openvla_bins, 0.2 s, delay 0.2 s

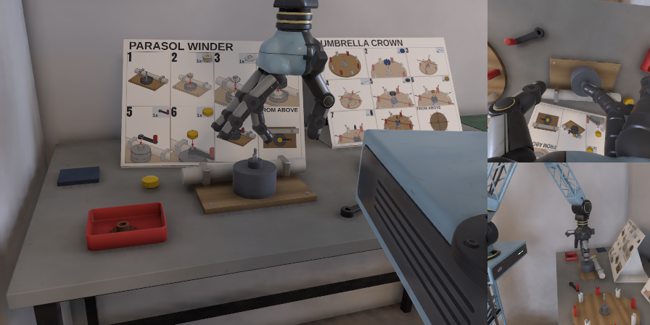R 79 -59 770, -3 93 36, -95 9 -31, 68, tips 0 -55 176, 30 124 157, 0 36 178, -30 121 160. Camera 1139, 2 -93 -36

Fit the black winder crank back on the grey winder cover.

153 134 128 127 172 145 82 128 134 128 128 128 128 128 128 128 128 128 128
